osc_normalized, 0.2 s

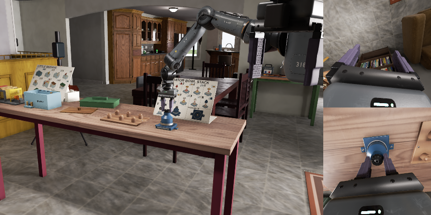R 153 -764 108, 0 0 -100, 54 -84 0, 37. L 623 150 436, 0 0 -100, 0 100 0, 94. Base. Camera 1077 401 487, -59 -77 -24, -80 60 2

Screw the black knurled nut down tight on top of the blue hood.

[0.000, 0.000, 0.000, 0.003, -0.003, 0.635, 0.22, 0.000, 0.000, 0.000, 0.000, 0.000, 0.000, -1.00, 0.000, 0.000, 0.000]
